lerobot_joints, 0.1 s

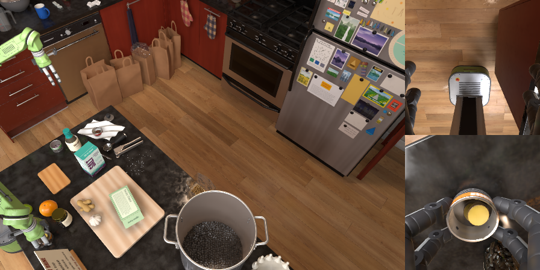R joints 80 37 22 31 35 -109 -119, 180 -761 32, 0 0 -100, 28 96 0, 42, tips 19 -29 146, 18 30 146, -18 26 145, -18 -25 145. L joints -21 47 31 33 123 144 -126, 635 -17 221, 0 0 -100, 0 -100 0, 126, tips 18 74 147, 18 -74 147, -18 -74 147, -18 74 147. Torso joints 842. Base. Camera 396 -1518 1324, 43 43 -79, 73 -68 2
{"right_j1.pos": 80.2, "right_j2.pos": 36.7, "right_j3.pos": 21.8, "right_j4.pos": 31.4, "right_j5.pos": 35.1, "right_j6.pos": -108.9, "right_j7.pos": -119.0, "right_grip.pos": 34, "right_thumb_x.pos": 19.3, "right_thumb_y.pos": -28.6, "right_thumb_z.pos": 145.7, "right_index_x.pos": 18.4, "right_index_y.pos": 29.9, "right_index_z.pos": 146.1, "right_middle_x.pos": -18.4, "right_middle_y.pos": 26.1, "right_middle_z.pos": 145.4, "right_ring_x.pos": -18.4, "right_ring_y.pos": -25.2, "right_ring_z.pos": 145.1, "left_j1.pos": -21.0, "left_j2.pos": 46.7, "left_j3.pos": 31.0, "left_j4.pos": 33.3, "left_j5.pos": 123.0, "left_j6.pos": 144.1, "left_j7.pos": -126.1, "left_grip.pos": 100, "left_thumb_x.pos": 18.4, "left_thumb_y.pos": 74.0, "left_thumb_z.pos": 146.6, "left_index_x.pos": 18.4, "left_index_y.pos": -74.1, "left_index_z.pos": 146.5, "left_middle_x.pos": -18.4, "left_middle_y.pos": -74.1, "left_middle_z.pos": 146.5, "left_ring_x.pos": -18.4, "left_ring_y.pos": 74.1, "left_ring_z.pos": 146.5, "t1.pos": 842.2, "forward.pos": 0.0, "left.pos": 0.0, "turn_left.pos": 0.0}

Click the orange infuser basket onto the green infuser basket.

{"right_j1.pos": 80.2, "right_j2.pos": 34.9, "right_j3.pos": 26.0, "right_j4.pos": 32.3, "right_j5.pos": 37.5, "right_j6.pos": -113.4, "right_j7.pos": -116.7, "right_grip.pos": 22, "right_thumb_x.pos": 18.3, "right_thumb_y.pos": -1.7, "right_thumb_z.pos": 135.9, "right_index_x.pos": 18.4, "right_index_y.pos": -9.8, "right_index_z.pos": 128.5, "right_middle_x.pos": -18.4, "right_middle_y.pos": -7.7, "right_middle_z.pos": 130.4, "right_ring_x.pos": -18.4, "right_ring_y.pos": 7.7, "right_ring_z.pos": 130.3, "left_j1.pos": -20.9, "left_j2.pos": 46.6, "left_j3.pos": 31.1, "left_j4.pos": 33.3, "left_j5.pos": 123.0, "left_j6.pos": 144.1, "left_j7.pos": -126.1, "left_grip.pos": 100, "left_thumb_x.pos": 18.4, "left_thumb_y.pos": 74.0, "left_thumb_z.pos": 146.6, "left_index_x.pos": 18.4, "left_index_y.pos": -74.1, "left_index_z.pos": 146.5, "left_middle_x.pos": -18.4, "left_middle_y.pos": -74.1, "left_middle_z.pos": 146.5, "left_ring_x.pos": -18.4, "left_ring_y.pos": 74.1, "left_ring_z.pos": 146.5, "t1.pos": 842.3, "forward.pos": 0.0, "left.pos": 0.0, "turn_left.pos": 0.0}
